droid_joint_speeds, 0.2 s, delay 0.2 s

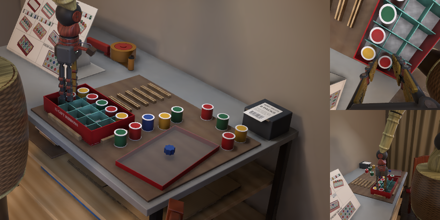R joints -1 3 66 94 1 17 -114, 433 12 68, 0 0 -100, -91 -41 0, 44. Torso joints 330. Base. Camera -626 -1236 913, 69 54 -49, 64 -76 7

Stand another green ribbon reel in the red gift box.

[0.05, -0.21, -0.11, 0.16, -0.02, 0.16, -0.08, 0.60, 0.000, 0.000, 0.000, 0.00]
